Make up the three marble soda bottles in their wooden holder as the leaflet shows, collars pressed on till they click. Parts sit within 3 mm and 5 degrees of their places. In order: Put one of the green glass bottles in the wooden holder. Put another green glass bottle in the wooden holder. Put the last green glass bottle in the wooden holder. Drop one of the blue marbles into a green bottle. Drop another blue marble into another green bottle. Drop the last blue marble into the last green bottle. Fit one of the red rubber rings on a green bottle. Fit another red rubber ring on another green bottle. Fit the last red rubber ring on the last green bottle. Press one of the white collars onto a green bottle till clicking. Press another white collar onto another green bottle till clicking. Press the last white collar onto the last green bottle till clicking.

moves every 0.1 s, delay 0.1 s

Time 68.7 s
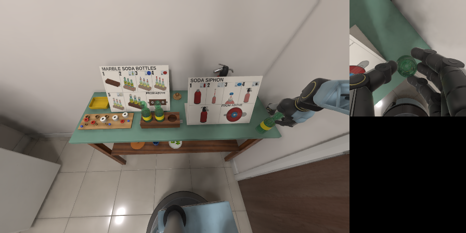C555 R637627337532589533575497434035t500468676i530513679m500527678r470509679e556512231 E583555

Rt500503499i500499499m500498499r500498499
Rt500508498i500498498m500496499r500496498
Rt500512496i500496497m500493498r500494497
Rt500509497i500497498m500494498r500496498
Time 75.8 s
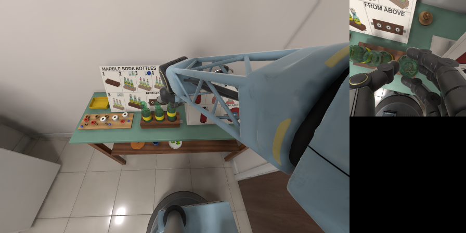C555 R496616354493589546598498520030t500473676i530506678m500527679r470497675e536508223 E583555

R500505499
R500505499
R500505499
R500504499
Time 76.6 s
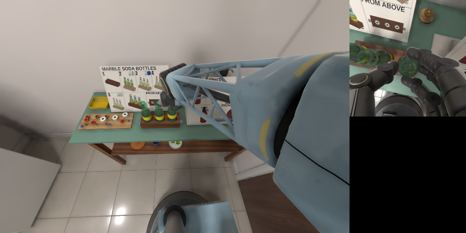C555 R496621354493589546598498520030t500473676i530505678m500527678r470497675e536508225 E583555

R499504500
R500504500
R500505499
R500505499
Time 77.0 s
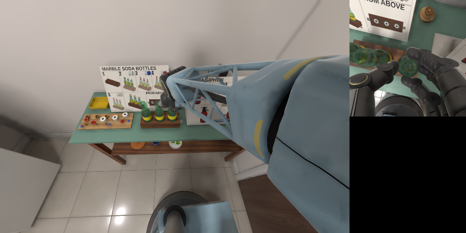C555 R496624354493589546598498520030t500473676i530505678m500527678r470497675e536509226 E583555

R500505499
R500499499
hold
hold
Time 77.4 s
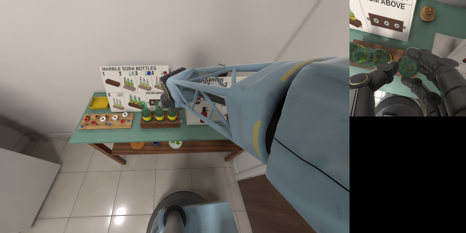C555 R496624354493589546598498520030t500473676i530505677m500527678r470497675e536509226 E583555

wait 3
R500500500t500508498i500499500m500488497
Rt500502499i500499500m500497499
Rt500499500i500501500m500501500
Rr500501500
Rt500499500i500502500r500502500
Ri500502500m500501500
Rt500497500i500505500m500503500r500504500
Rt500492499i500512500m500507499r500511501
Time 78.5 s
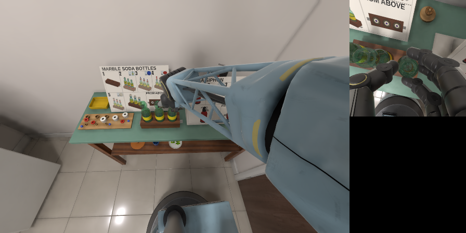C555 R496624354493589546598498520035t500471676i530507677m500529678r470499675e536509227 E583555

Rt500490500i500516500m500509500r500519502
Rt500489500i500526499m500510500r500520502
Rt500494500i500519500m500506500r500521502
Ri500511501m500502500r500518501
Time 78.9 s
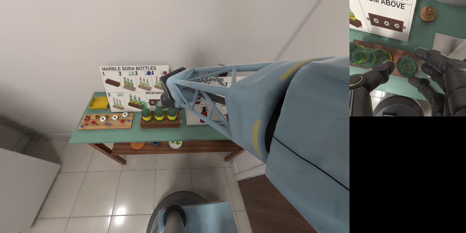C555 R496624354492589546598498520055t500461676i530528677m500539678r470518677e536509227 E583555

Rt500501500i500502501m500499500
Rt500502500m500498500
Rt500503500m500497500
Rt500503500m500497500r500501500
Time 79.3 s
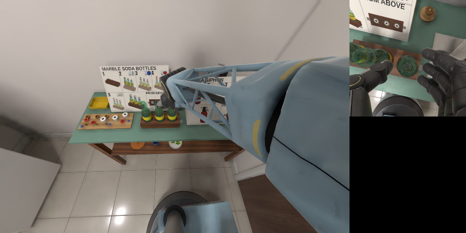C555 R496624354492589546598498520056t500460676i530534678m500539678r470532678e536509227 E583555

Rt500503500m500497500
R500498499t500503500m500497500
R500493499m500497500
R500486500
R500477499
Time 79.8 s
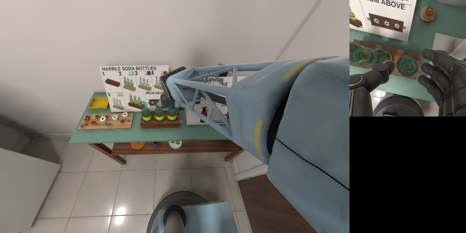C555 R496622354492589546598498520047t500464676i530533678m500535678r470533678e536508225 E583555

R501472498500500499500
R502471495
R501475494
R501480495e504497489
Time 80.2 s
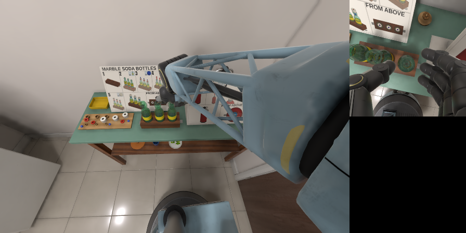C555 R496612353493589546598497520046t500464676i530533678m500534678r470533678e536507220 E583555

R500487496e505498494
hold
R499498499
hold
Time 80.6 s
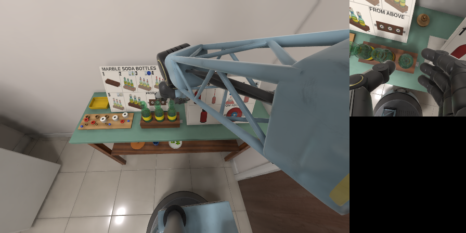C555 R496606351493589546598497520046t500464676i530533678m500534678r470533678e537506217 E583555

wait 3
R501500500
hold
R500501500
hold
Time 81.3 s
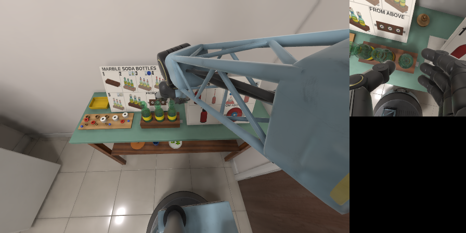C555 R496606352493589546598497520046t500464676i530533678m500534678r470533678e537506217 E583555

R500500500
hold
Rt500496501i500506502m500503501r500507502
Rt500483505i500527504m500518504r500527504
Rt500466506i500563496m500537504r500563496
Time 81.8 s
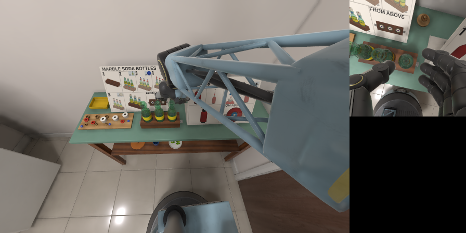C555 R496606352493589546598497520050t500462676i530537679m500536679r470537679e537506217 E583555

Rt500453501i500575482m500543500r500575482
Rt500459496i500559477m500538496r500559477
Ri500531482
Rt500486495i500513490r500513490
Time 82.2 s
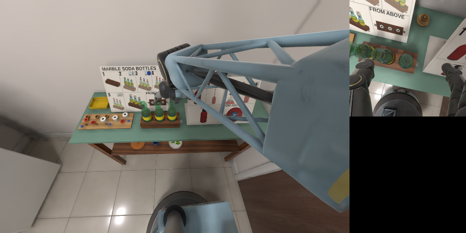C555 R496606352493589546598497520145t500416679i530617664m500585680r470617664e537506217 E583555

Rt500494497
Rm500501499
R498499503t500502499i500502498m500497499
R495497508500502501500t500506500m500493500
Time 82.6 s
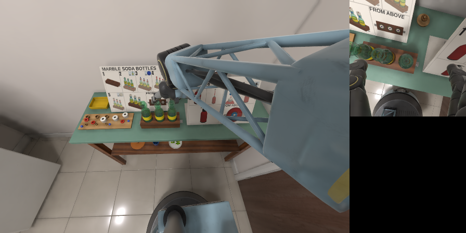C555 R496606352493589546598497520152t500408676i530622659m500590678r470624658e537506217 E583555

R492495515500504501500t500509500m500491500
R489494520501505500500t500510500m500490500
R485493525501507501500t500510499m500490499
R482491529501508501500t500508499m500490499e499511530
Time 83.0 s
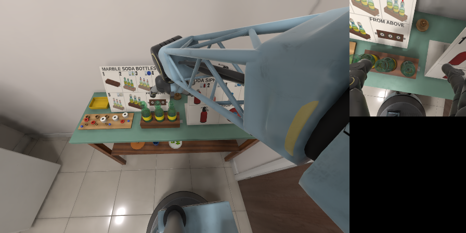C555 R491603361496588547599498512131t500421676i530622660m500576678r470624657e536509226 E583555

R484492529501507501500t500507500m500490500e500512530
R487493526501506501500t500506500m500490500e497511525
R489494519502505500500t500507500m500489500e496508518
R492496513502504500500t500508500m500489500e498506513
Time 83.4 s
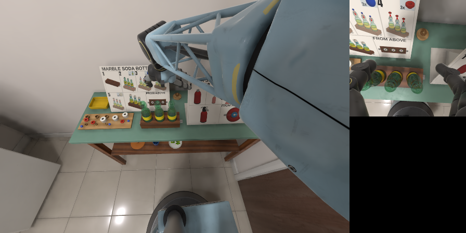C555 R485600372499588548600499503111t500429676i530622660m500563678r470624657e535513237 E583555

R496497507t500508500m500489500e500503508
Rt500508500m500489500
R499499500t500508499m500489497
Rt500509500m500488492
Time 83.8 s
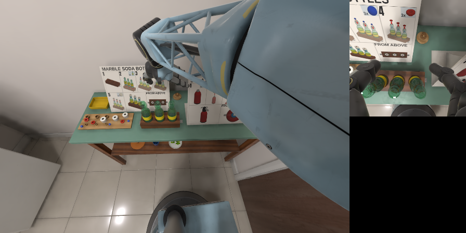C555 R484600374500588548600500501091t500436676i530622660m500551678r470624657e535514239 E583555

R500500500500500500500t500509500m500489488
Rt500510500m500490485
Rt500509499m500496492
Rt500510495m500497495
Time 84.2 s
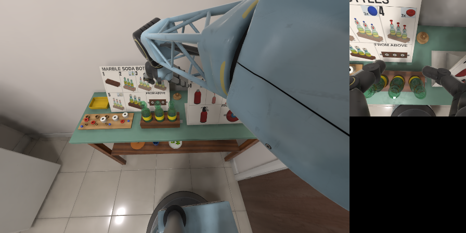C555 R484600374500588548600500501065t500446676i530622660m500535663r470624657e535514239 E583555

Rt500510490
Rt500511486e505501502
Rt500508488
Rt500503494
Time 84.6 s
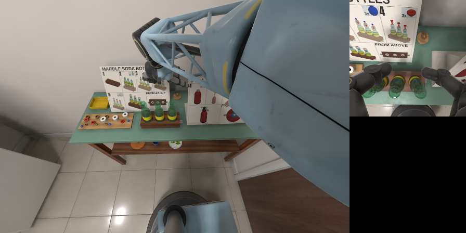C555 R484600374500588548600499501049t500462662i530622660m500534660r470624657e537515240 E583555

Rt500501496
Rt500501498
Rt500500503m500497499
Rt500498503m500499500
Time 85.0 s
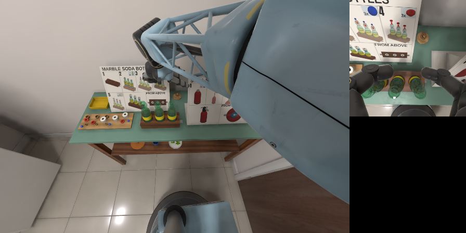C555 R484600374500588548600500501047t500463659i530622660m500533660r470624657e537515240 E583555

Rt500500501m500498499
Rt500502497i500504496m500501500
B497500506
B491500519
Ri500504496 B485500533
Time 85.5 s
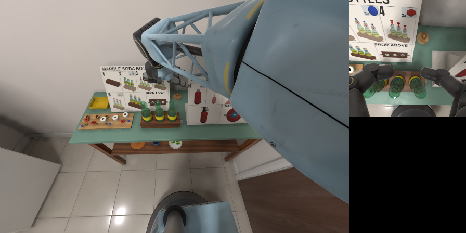C555 R484600374500588548600500501045t500464658i530622659m500533660r470624657e535515240 E583555

R497500499 B480499546
R498499499 B475499556
B471498563
B469498568
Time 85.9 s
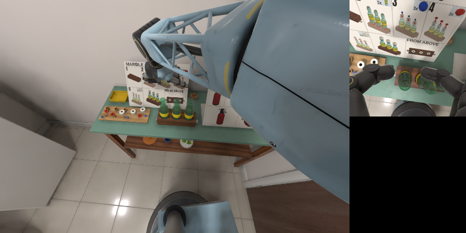C555 R484600374500588548600500501045t500465658i530622659m500533660r470624657e536515240 E583555

R499500499 B469498568
B470498565
B473498560
B476499552
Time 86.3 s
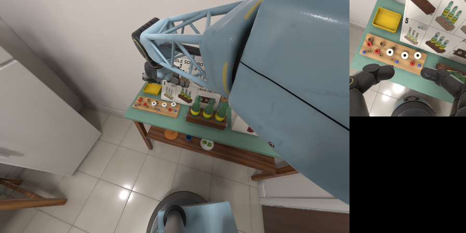C555 R484600373500588548600500501045t500465658i530622659m500533660r470624657e536515240 E583555

R502499500 B481499541
B487499528
R502500500 B493500514
R504500500 B493500500
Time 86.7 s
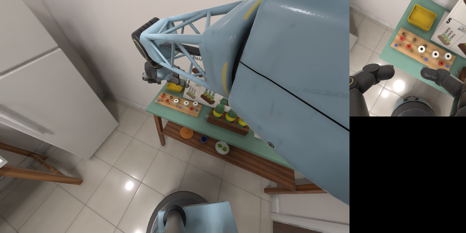C555 R484600374500588548600499501045t500465658i530622659m500533660r470624657e536515240 E583555

B483500487
B469500475
B456501465
R501500500 B448502457
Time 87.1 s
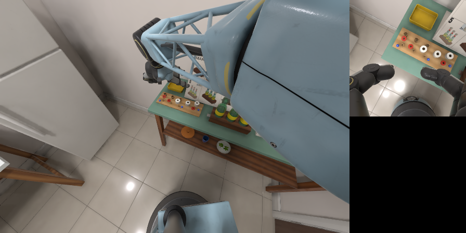C555 R484600374500588548600500501045t500465658i530622659m500533660r470624657e537515240 E583555

B444502454
B444502456
B448502459
B457501467
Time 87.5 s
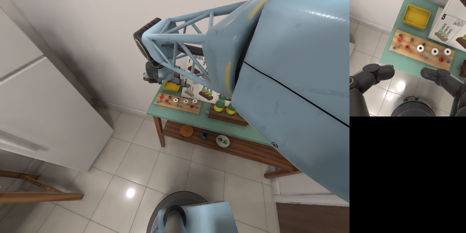C555 R485600374500588548600499501045t500465658i530622659m500533660r470624657e535515239 E583555

B469501477
R499499500 B484500488
R500499500
hold
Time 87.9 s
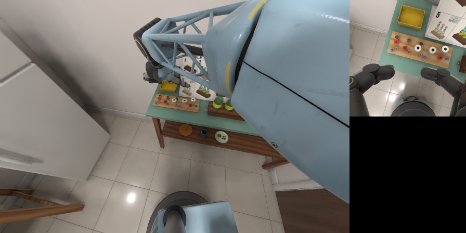C555 R485600374500588548600499501045t500465658i530622659m500533660r470624657e537515240 E583555

hold
hold
hold
hold
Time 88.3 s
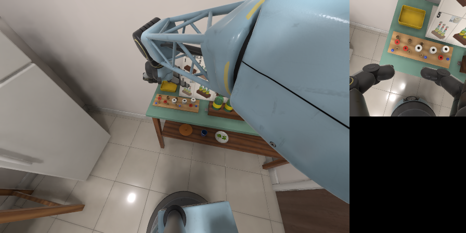C555 R484600374500588548600500501045t500465658i530622659m500533660r470624657e537515240 E583555

R500495500500499500500i500503497m500498500
R499493500500498500500t500504500m500494500
R498497501500496500500t500507500m500491500
R497505503500493500500m500495500
